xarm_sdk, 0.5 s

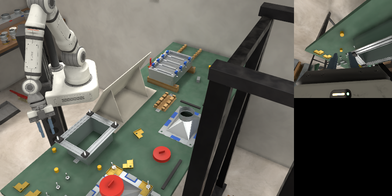R -80 -459 131, 13 -49 -86, 97 26 0, 34. Base. Camera 194 -1392 1051, 15 75 -64, 98 -21 -1
arm.set_servo_cartesian([-80.2, -459.0, 131.0, 179.8, 30.3, 104.8])
arm.set_gripper_position(266)
base.move(0.0, 0.0, 0.0)

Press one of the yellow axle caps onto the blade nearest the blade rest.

arm.set_servo_cartesian([-80.7, -458.8, 125.3, 180.0, 30.3, 105.0])
